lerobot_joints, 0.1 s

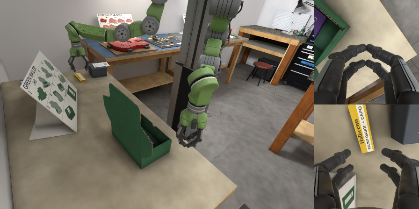R joints 45 12 46 36 142 116 -69, 437 -549 99, -1 1 -100, -97 24 1, 59, tips 18 -38 146, 18 37 147, -18 37 147, -18 -37 147. L joints 30 -31 66 71 51 -135 -28, 381 368 130, 0 0 -100, -65 76 0, 0, tips 19 5 146, 18 -8 146, -18 -8 146, -18 4 146. Torso joints 804. Base. Camera 821 626 611, -58 -59 -56, -75 65 9
{"right_j1.pos": 44.8, "right_j2.pos": 12.0, "right_j3.pos": 45.8, "right_j4.pos": 36.1, "right_j5.pos": 141.7, "right_j6.pos": 116.1, "right_j7.pos": -69.4, "right_grip.pos": 47, "right_thumb_x.pos": 18.1, "right_thumb_y.pos": -37.9, "right_thumb_z.pos": 146.5, "right_index_x.pos": 18.4, "right_index_y.pos": 37.1, "right_index_z.pos": 146.6, "right_middle_x.pos": -18.4, "right_middle_y.pos": 37.0, "right_middle_z.pos": 146.6, "right_ring_x.pos": -18.4, "right_ring_y.pos": -37.2, "right_ring_z.pos": 146.8, "left_j1.pos": 29.7, "left_j2.pos": -30.5, "left_j3.pos": 66.0, "left_j4.pos": 71.1, "left_j5.pos": 50.6, "left_j6.pos": -135.4, "left_j7.pos": -28.4, "left_grip.pos": 0, "left_thumb_x.pos": 18.6, "left_thumb_y.pos": 5.3, "left_thumb_z.pos": 146.0, "left_index_x.pos": 18.4, "left_index_y.pos": -7.8, "left_index_z.pos": 146.1, "left_middle_x.pos": -18.4, "left_middle_y.pos": -8.5, "left_middle_z.pos": 145.8, "left_ring_x.pos": -18.4, "left_ring_y.pos": 4.5, "left_ring_z.pos": 146.2, "t1.pos": 804.2, "forward.pos": 0.0, "left.pos": 0.0, "turn_left.pos": 0.0}

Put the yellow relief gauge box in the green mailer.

{"right_j1.pos": 48.3, "right_j2.pos": 22.2, "right_j3.pos": 35.6, "right_j4.pos": 29.9, "right_j5.pos": 146.5, "right_j6.pos": 106.4, "right_j7.pos": -76.0, "right_grip.pos": 47, "right_thumb_x.pos": 18.1, "right_thumb_y.pos": -37.8, "right_thumb_z.pos": 146.5, "right_index_x.pos": 18.4, "right_index_y.pos": 37.3, "right_index_z.pos": 146.7, "right_middle_x.pos": -18.4, "right_middle_y.pos": 37.7, "right_middle_z.pos": 147.1, "right_ring_x.pos": -18.4, "right_ring_y.pos": -37.5, "right_ring_z.pos": 146.8, "left_j1.pos": 29.7, "left_j2.pos": -30.5, "left_j3.pos": 66.0, "left_j4.pos": 71.1, "left_j5.pos": 50.6, "left_j6.pos": -135.4, "left_j7.pos": -28.3, "left_grip.pos": 0, "left_thumb_x.pos": 18.6, "left_thumb_y.pos": 2.7, "left_thumb_z.pos": 144.7, "left_index_x.pos": 18.4, "left_index_y.pos": -4.0, "left_index_z.pos": 144.5, "left_middle_x.pos": -18.4, "left_middle_y.pos": -4.6, "left_middle_z.pos": 144.1, "left_ring_x.pos": -18.4, "left_ring_y.pos": 1.6, "left_ring_z.pos": 144.2, "t1.pos": 803.7, "forward.pos": 0.1, "left.pos": -0.1, "turn_left.pos": 0.0}
